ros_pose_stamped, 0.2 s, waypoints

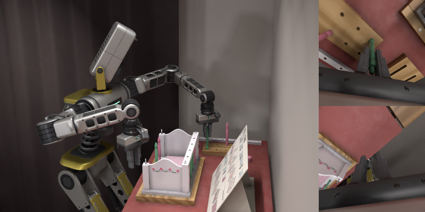R 411 -350 282, 0 1 -100, -28 -96 -1, 21. L 421 379 107, 0 0 -100, -71 -70 0, 13. Base. Camera 1107 -1484 951, -43 84 -32, 89 45 -3
right_pose: {position: {x: 0.4110, y: -0.3497, z: 0.2819}, orientation: {x: -0.990, y: 0.142, z: 0.001, w: 0.005}}
right_gripper: {position: 0.0208}
left_pose: {position: {x: 0.4210, y: 0.3794, z: 0.1072}, orientation: {x: -0.923, y: 0.386, z: -0.001, w: 0.001}}
left_gripper: {position: 0.0126}
base: {forward: 0.0000, left: 0.0000, turn_left: 0.000}

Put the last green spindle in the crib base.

left_pose: {position: {x: 0.4210, y: 0.3794, z: 0.1152}, orientation: {x: -0.923, y: 0.386, z: -0.001, w: 0.000}}
left_gripper: {position: 0.0000}
base: {forward: -0.0002, left: 0.0000, turn_left: 0.000}
